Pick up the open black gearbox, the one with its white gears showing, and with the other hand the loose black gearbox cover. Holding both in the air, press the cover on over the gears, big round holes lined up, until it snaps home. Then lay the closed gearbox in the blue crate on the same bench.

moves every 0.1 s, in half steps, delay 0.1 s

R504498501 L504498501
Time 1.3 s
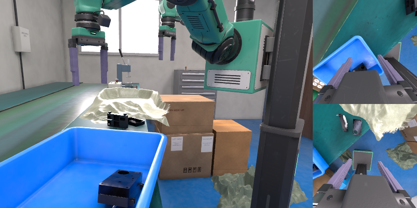C512 R513498488500600500562500578080e578451518 L454518392500600500563500578080e513462346

R500508500502500502500
R492524500505500505500
R482550499508500510500
R470574496511500516500
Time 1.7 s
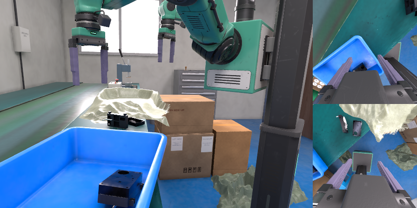C512 R510504488497600503563499578080e577452518 L455518392500600500563500578080e513462346

R462596497516500521500
R456610498520502524500e474516495
R454616497519502526500e466516487
R452616495519500526500e455520481 L502498498
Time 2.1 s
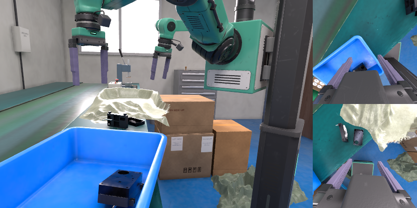C512 R501527488481597517563499577080e571456517 L455518392500600500563500578080e513462346

R452616495519500526500e446524473
R452616497519500526500e438530462
R456610496518500526500
R460600496516500523500
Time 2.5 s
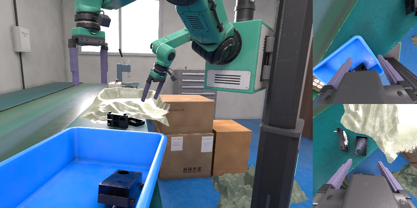C512 R490552487465589530564499577080e558462510 L454518392500600500563500578080e513462346

R468578496515500519500
R478552498510500514500
R490526500504500509500
R498508500
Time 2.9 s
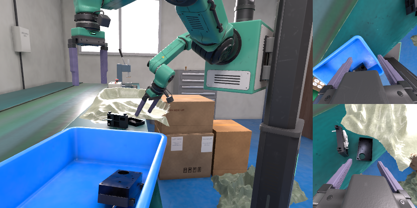C512 R485564486456582536564500577080e551468503 L454518392500600500563500578080e513462346

hold
hold
hold
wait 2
R504498503
